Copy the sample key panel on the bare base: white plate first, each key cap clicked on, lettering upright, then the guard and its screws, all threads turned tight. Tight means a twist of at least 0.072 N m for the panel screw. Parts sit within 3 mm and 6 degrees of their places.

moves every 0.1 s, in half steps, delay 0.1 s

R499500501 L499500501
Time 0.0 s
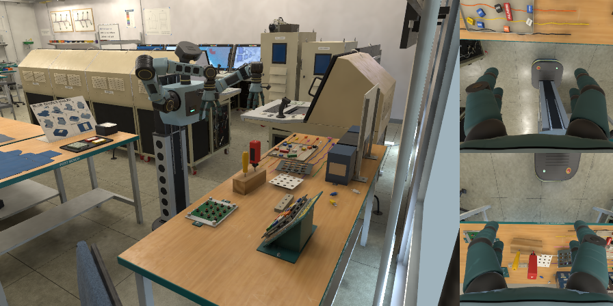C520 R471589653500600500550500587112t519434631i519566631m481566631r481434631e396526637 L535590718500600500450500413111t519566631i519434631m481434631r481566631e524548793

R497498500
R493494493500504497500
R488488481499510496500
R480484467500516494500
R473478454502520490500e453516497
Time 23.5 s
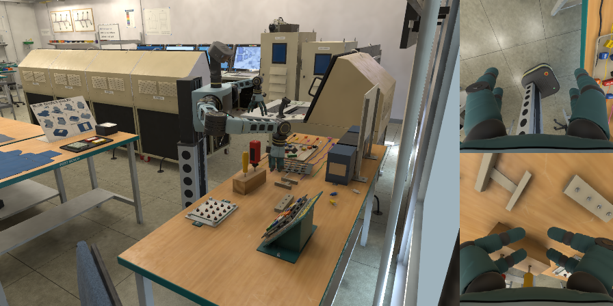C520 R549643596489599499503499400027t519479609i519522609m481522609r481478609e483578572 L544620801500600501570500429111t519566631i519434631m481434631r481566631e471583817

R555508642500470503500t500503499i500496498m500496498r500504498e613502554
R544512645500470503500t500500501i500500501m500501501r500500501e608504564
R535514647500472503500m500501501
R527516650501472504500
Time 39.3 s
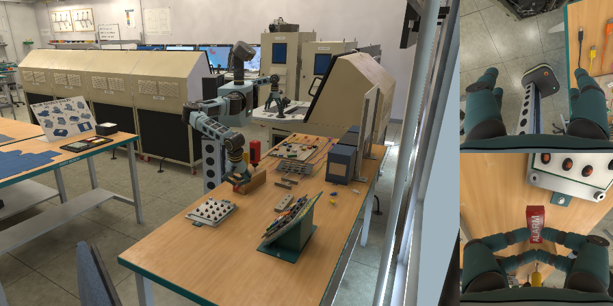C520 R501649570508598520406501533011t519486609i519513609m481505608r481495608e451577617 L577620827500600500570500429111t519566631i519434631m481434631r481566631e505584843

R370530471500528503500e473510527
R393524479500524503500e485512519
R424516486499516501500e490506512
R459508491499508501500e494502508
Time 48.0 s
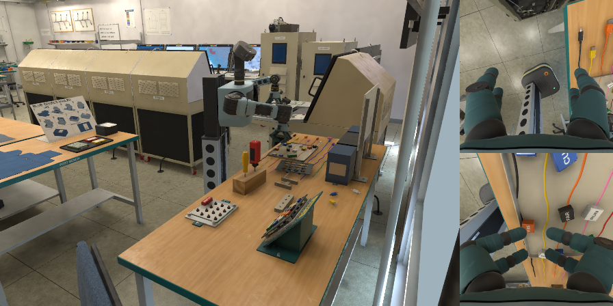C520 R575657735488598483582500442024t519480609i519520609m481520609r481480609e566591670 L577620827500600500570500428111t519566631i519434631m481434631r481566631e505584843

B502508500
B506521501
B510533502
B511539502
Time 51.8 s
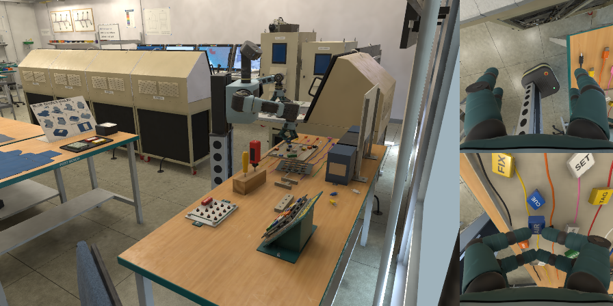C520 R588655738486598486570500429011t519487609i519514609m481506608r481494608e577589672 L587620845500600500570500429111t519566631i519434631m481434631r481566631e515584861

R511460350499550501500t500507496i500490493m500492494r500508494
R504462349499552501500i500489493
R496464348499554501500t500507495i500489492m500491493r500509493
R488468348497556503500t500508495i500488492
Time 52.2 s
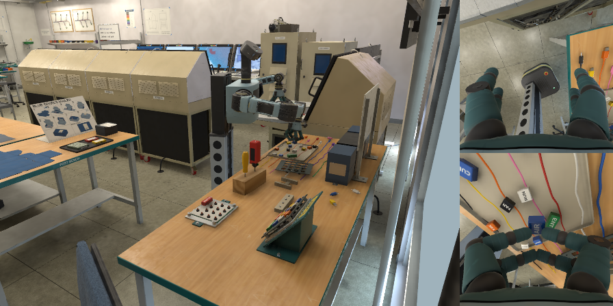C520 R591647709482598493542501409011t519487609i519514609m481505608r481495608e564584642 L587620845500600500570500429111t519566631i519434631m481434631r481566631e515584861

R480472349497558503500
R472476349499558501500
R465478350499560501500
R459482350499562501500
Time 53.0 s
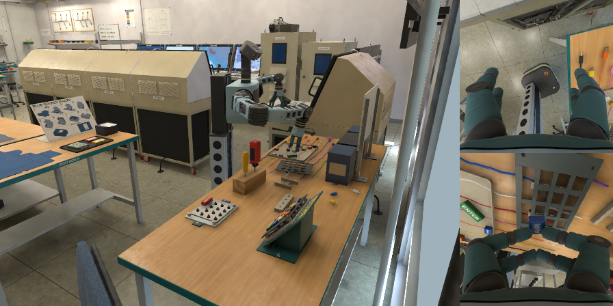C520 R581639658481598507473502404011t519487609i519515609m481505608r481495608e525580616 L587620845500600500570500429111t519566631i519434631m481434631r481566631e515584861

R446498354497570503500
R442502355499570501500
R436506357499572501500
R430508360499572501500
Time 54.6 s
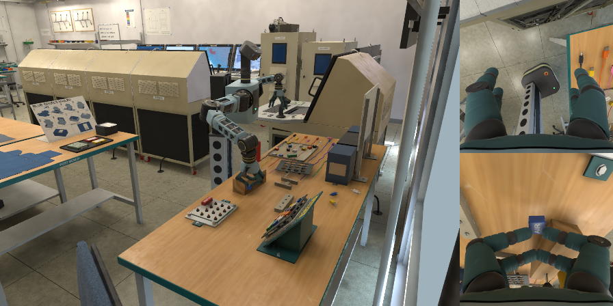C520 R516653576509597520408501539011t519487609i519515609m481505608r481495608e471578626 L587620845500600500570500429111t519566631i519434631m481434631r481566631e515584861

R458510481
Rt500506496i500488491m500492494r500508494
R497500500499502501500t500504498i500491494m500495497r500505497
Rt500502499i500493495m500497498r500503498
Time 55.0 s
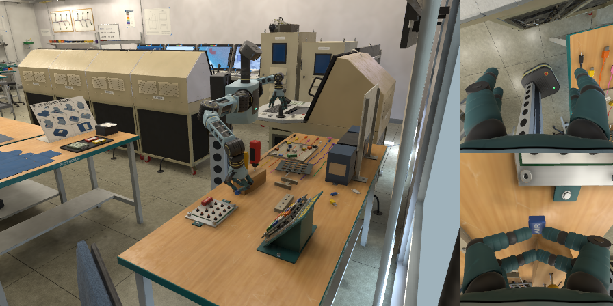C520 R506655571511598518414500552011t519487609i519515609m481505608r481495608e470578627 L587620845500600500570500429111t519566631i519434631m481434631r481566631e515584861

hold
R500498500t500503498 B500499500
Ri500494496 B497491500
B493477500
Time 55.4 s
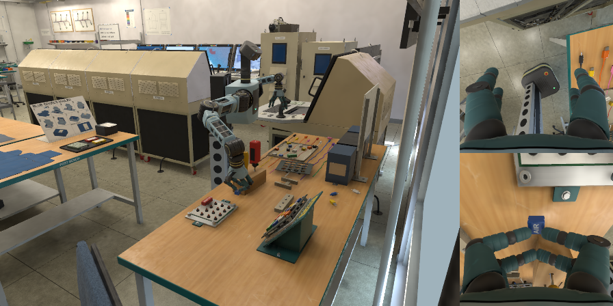C520 R506655571511598518415500552011t519486610i519514608m481506609r481494608e469578627 L587620845500600500570500429111t519566631i519434631m481434631r481566631e515584861

B490465500
B489460499
B490465499
B494478500
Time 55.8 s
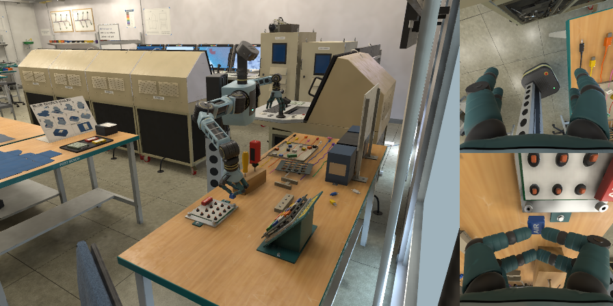C520 R497656557511598518415500552011t519486610i519514608m481506609r481494608e460578612 L579619831500600501570500429111t519566631i519434631m481434631r481566631e506584846

hold
hold
hold
hold
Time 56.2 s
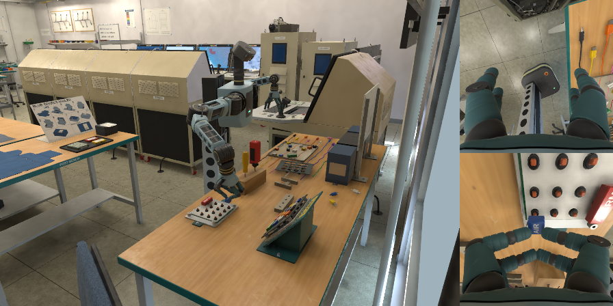C520 R496655555511598518415500552011t519486610i519514608m481506609r481494608e459578611 L577620829500600500570500429111t519566631i519434631m481434631r481566631e505584844

hold
hold
hold
hold
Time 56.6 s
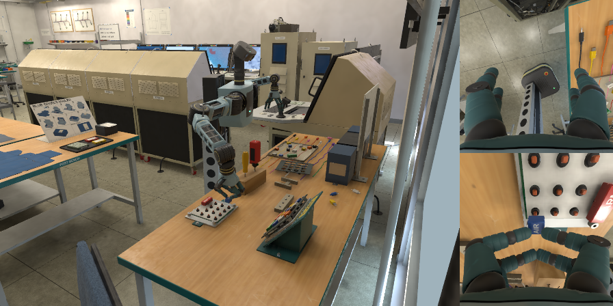C520 R496656554511598518415500552011t519486610i519514608m481506609r481494608e460578611 L577620828500600501570500429111t519566631i519434631m481434631r481566631e505584844

hold
hold
hold
R500514497t500505497m500495496r500505497
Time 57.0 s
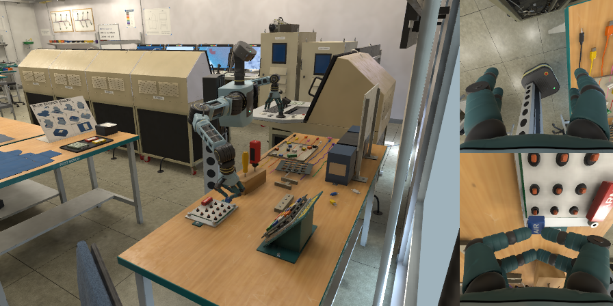C520 R496655555511598518415500552011t519486610i519514608m481506609r481494608e460578611 L577620828500600500570500429111t519566631i519434631m481434631r481566631e505584844

R500528494t500507495i500491494m500492494r500508494
R502536496i500490493m500491493
R503534497t500509494i500488492m500490492r500510492
R500532500t500510493i500486490m500488490r500511491
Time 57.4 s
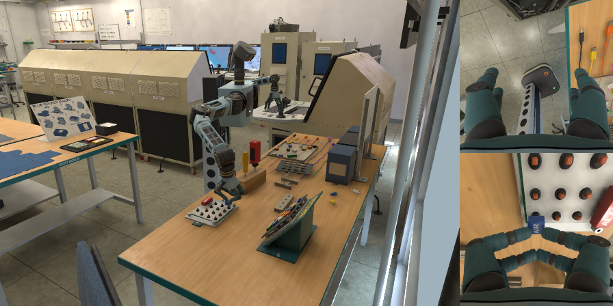C520 R496660554511598518415500552011t519487609i519514609m481505608r481495608e461579609 L577620828500600500570500429111t519566631i519434631m481434631r481566631e505584844

R500528500i500487490m500489491
R499524501t500508495i500488492m500491493r500509493
R499520499t500509494i500486491m500489491r500511491
R499506499t500511493i500484489m500487488r500513488
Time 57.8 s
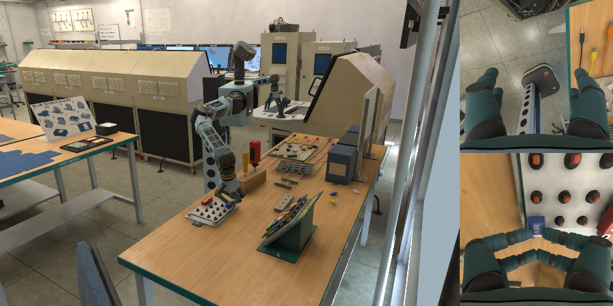C520 R496662554511598516415501552011t519487608i519515607m481505608r481495608e463579608 L577620829500600500570500429111t519566631i519434631m481434631r481566631e505584844

R499492499t500512492i500482488m500485486r500515487
R499490499t500513491i500481486m500484484r500516485
Rt500514489i500479482m500483482r500517483
Rt500514488
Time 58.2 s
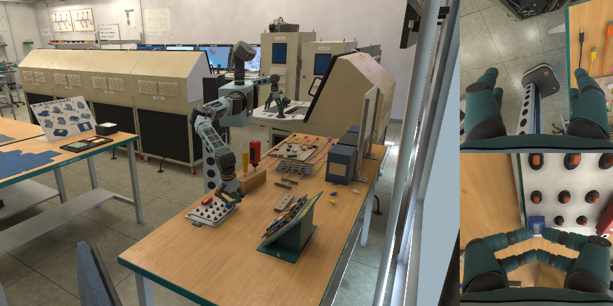C520 R496662554511598518415500552011t519487609i519514609m481505608r481495608e462579609 L577620828500600500570500429111t519566631i519434631m481434631r481566631e505584844

hold
Rt500515487
Rt500512491i500483486m500486487r500513488
R500492500t500504497i500494496m500495496r500505496
Rt500499500i500501500m500501500r500499500
Rt500496500i500503500m500503500r500497500
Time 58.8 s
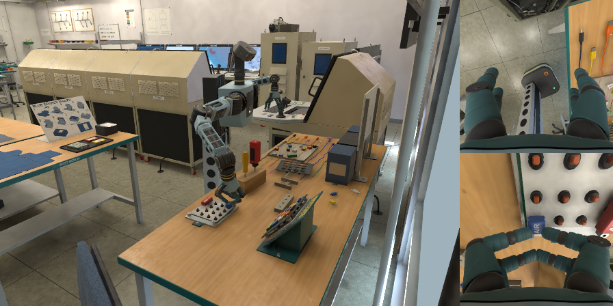C520 R496662554511598518415500552011t519487609i519514609m481505608r481495608e462579609 L577620828500600500570500429111t519566631i519434631m481434631r481566631e505584844

Rt500494500i500506500m500505500r500495500
Ri500505500m500511500r500489500
Rt500498500i500502500r500490501
hold
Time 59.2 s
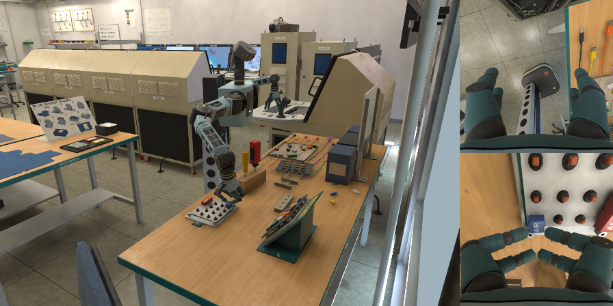C520 R496661554511598518415500552021t519482609i519519609m481511608r481489608e462579609 L577620828500600500570500429111t519566631i519434631m481434631r481566631e505584844

hold
R499498501
R499494501t500499500i500501500m500503500r500497500
R501482501
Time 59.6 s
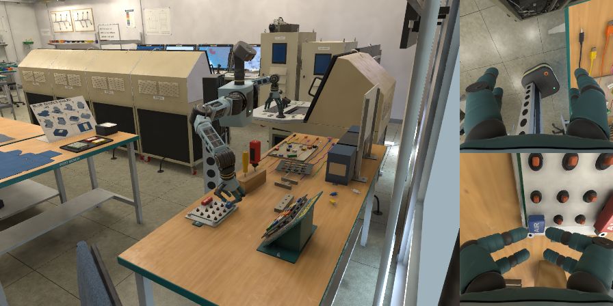C520 R496661554511598518415500552021t519481609i519519609m481518609r481482609e462579609 L577620828500600500570500429111t519566631i519434631m481434631r481566631e505584844

R507470505500496500500
R533466524500480500500t500499500e490496507
R563468545500460500500e496496504
R595474567500440500500e506498497
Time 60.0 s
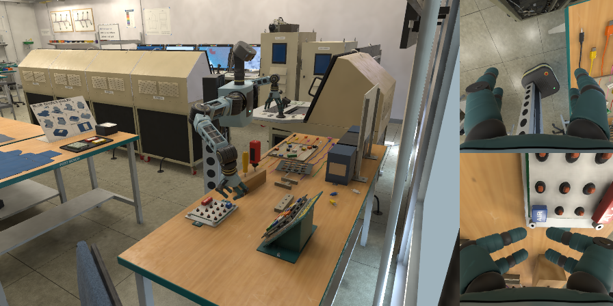C520 R499656556510598518411500546024t519480609i519520609m481520609r481480609e461578610 L577620828500600501570500429111t519566631i519434631m481434631r481566631e505584844

R613480584500428500500
R622484591500424500500
R624484595500422500500
R621484598503420500500
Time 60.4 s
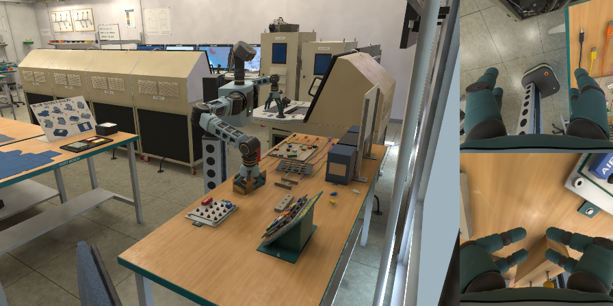C520 R519652571501598520400500504024t519480609i519520609m481520609r481480609e463577609 L577620828500600501570500429111t519566631i519434631m481434631r481566631e505584844

R618486601503418500500
R616488605501418499500
R613488608501420499500
R609490612501420499500
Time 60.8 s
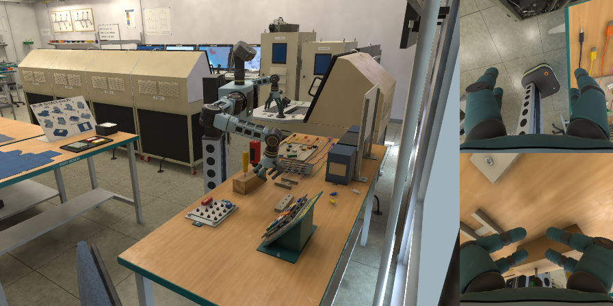C520 R541650589490598517411499454024t519480609i519520609m481520609r481480609e474577603 L577620828500600501570500429111t519566631i519434631m481434631r481566631e505584844

R603490614501420499500
R599492618501418499500
R594492623501418499500e615510486
R590494627501420499500
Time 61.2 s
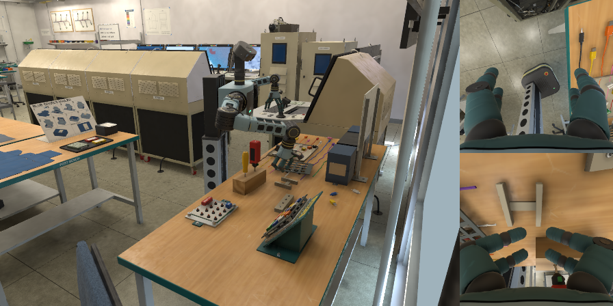C520 R559649610483598511445499416024t519480609i519520609m481520609r481480609e491580598 L577620828500600501570500429111t519566631i519434631m481434631r481566631e505584844

R584496629501420499500
R578498632501420499500
R573500634501420499500
R568502639501422499500
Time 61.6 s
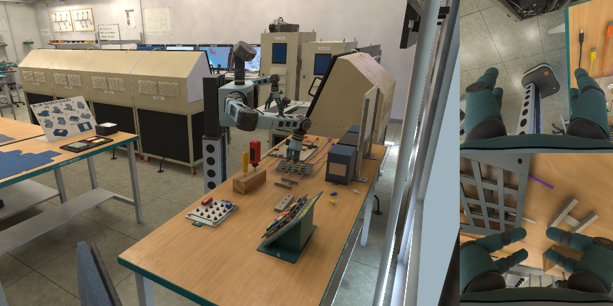C520 R575648633479598501493500400024t519480609i519520609m481520609r481480609e515582599 L577620828500600501570500429111t519566631i519434631m481434631r481566631e505584844

R564504640501422499500e631504562
R558506642501424499500
R552508642501424499500
R548510646501426499500
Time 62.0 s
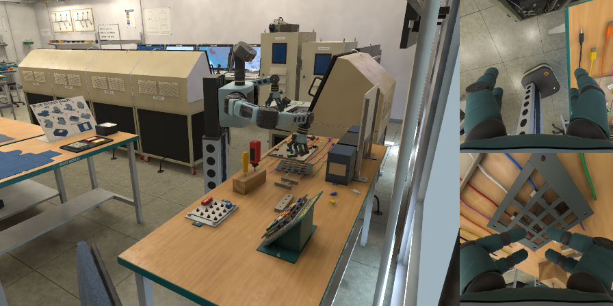C520 R587649659481598491542500409024t519480609i519520609m481520609r481480609e539583610 L577620828500600501570500429111t519566631i519434631m481434631r481566631e505584844

R542514646501426499500
R540516646501428499500
R535516647501428499500
R532518647501428499500
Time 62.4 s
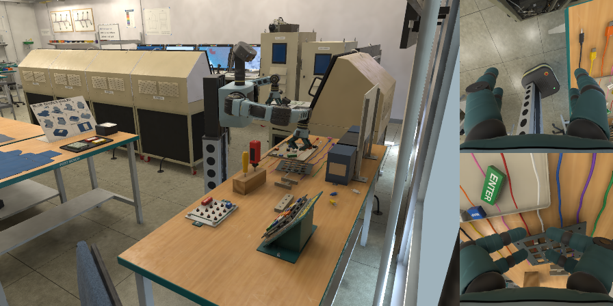C520 R595651685486598483578500438024t519480609i519520609m481520609r481480609e557585629 L577620829500600500570500429111t519566631i519434631m481434631r481566631e505585844

R528520648501428499500
R527522644503432497500
R523520637503436497500
R518516611503448497500
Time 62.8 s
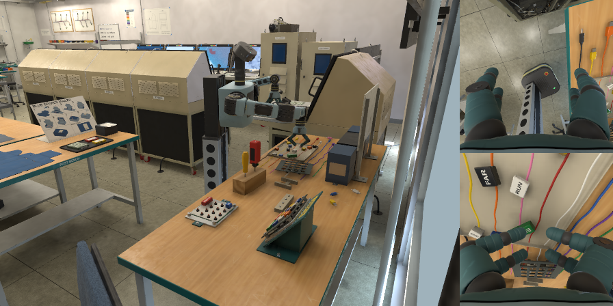C520 R600655712494598479597501478024t519480609i519520609m481520609r481480609e567587654 L577620829500600500570500429111t519566631i519434631m481434631r481566631e505585844

R512512581503460497500
R507506543503478497500
R504502516
hold
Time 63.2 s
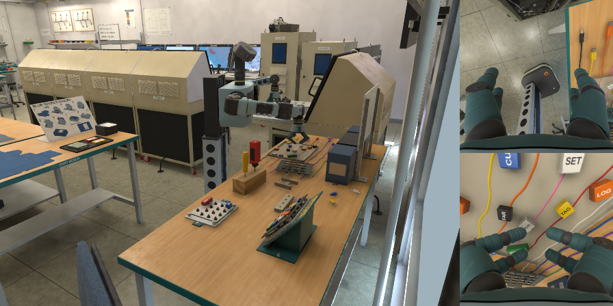C520 R603657726500598479600500500024t519480609i519520609m481520609r481480609e568588671 L577620829500600500570500429111t519566631i519434631m481434631r481566631e505585844

hold
hold
R497500500500500500500
hold
B501504500
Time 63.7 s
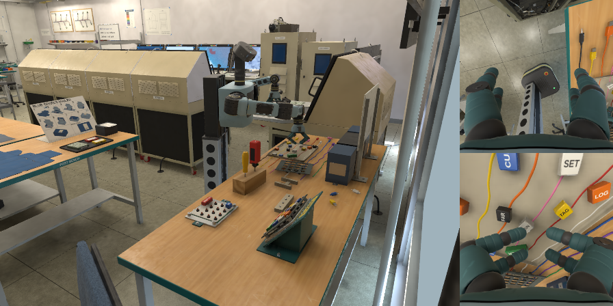C520 R603657726500598479600500500024t519480609i519520609m481520609r481480609e568588671 L577620829500600500570500429111t519566631i519434631m481434631r481566631e505585844

B504514500
R500498500 B508527500
B510536499
B511538499
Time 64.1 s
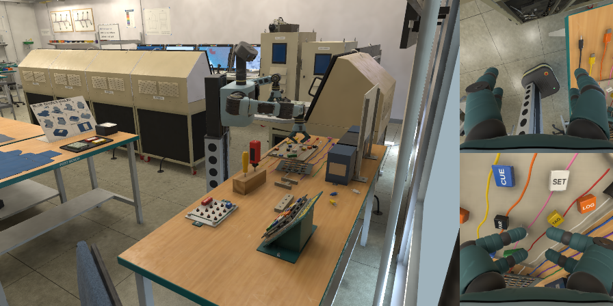C520 R607657732500598480600500500024t519480609i519520609m481520609r481480609e571589677 L581620835500600501570500429111t519566631i519434631m481434631r481566631e508585849

B509531500
B505517500
hold
hold
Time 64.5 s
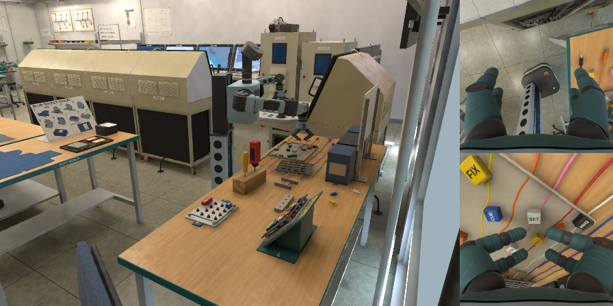C520 R613657743500598479600500500024t519480609i519520609m481520609r481480609e578588687 L588621846500600500570500429111t519566631i519434631m481434631r481566631e515585861

hold
hold
hold
hold
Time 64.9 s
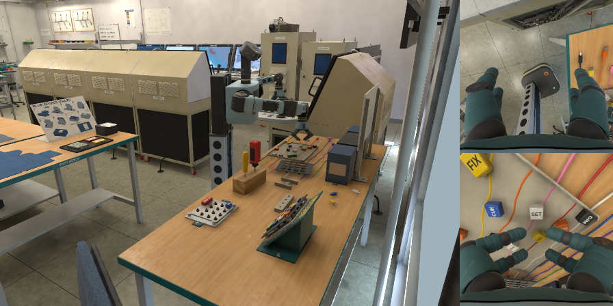C520 R613657742500598479600500500024t519480609i519520609m481520609r481480609e577588687 L588620845500600500570500429111t519566631i519434631m481434631r481566631e515585861

hold
R496502496
R497520500500498500500
R499538501
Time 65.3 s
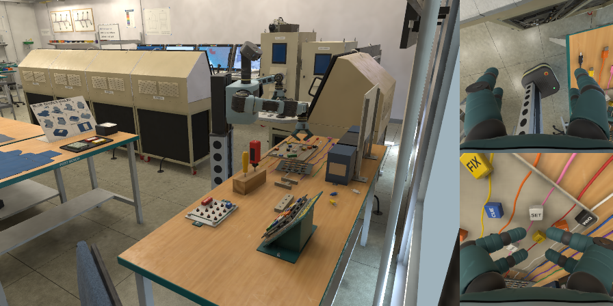C520 R613657742500598479600500500024t519480609i519520609m481520609r481480609e578588687 L587620845500600500570500429111t519566631i519434631m481434631r481566631e515585861

R497546500501498499500
R497540497t500505500i500495500m500495500r500505500
R497524497
Rt500505500i500495500r500505500
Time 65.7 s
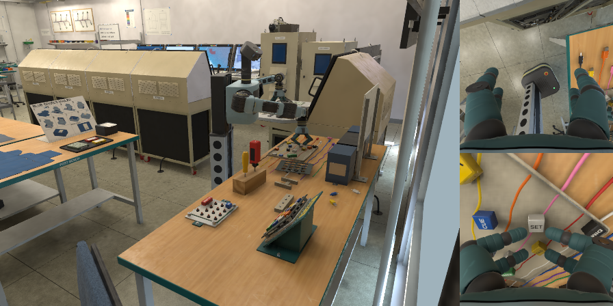C520 R613665743500598479600500501019t519482609i519518609m481518609r481482609e577592688 L588620845500600500570500429111t519566631i519434631m481434631r481566631e515585861

R497502500t500505500i500495500m500496500r500505500
Rt500505500i500497500m500496500r500505500
Rt500500499i500500499m500496500r500505500
Rm500496500r500505500
